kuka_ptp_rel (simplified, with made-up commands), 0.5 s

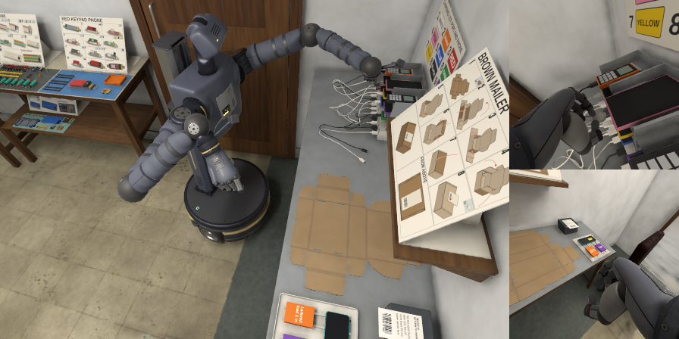R joints 82 86 -38 125 -101 104 -98, 419 -399 1040, 24 24 -94, 71 -70 0, 13, tips 17 28 106, 17 67 108, 6 43 74, -10 40 66, -22 39 60. L joints 114 27 -120 60 -104 105 -44, 666 381 953, 25 19 -95, 32 -94 -11, 2, tips 18 -35 107, 19 -58 108, 7 -46 62, -10 -43 55, -22 -42 51. Torso joints 521. Base. Camera 768 -862 1804, -34 54 -77, 88 46 -6

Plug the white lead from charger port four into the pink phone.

R: PTP_REL {A1 -0.06, A2 0.02, A3 -0.05, A4 -0.08, A5 -0.04, A6 -0.10, A7 -0.06}
R: GRIP(13.0)
L: PTP_REL {A1 1.55, A2 3.13, A3 -0.11, A4 5.25, A5 -2.31, A6 -4.53, A7 -4.07}
L: GRIP(0.0)
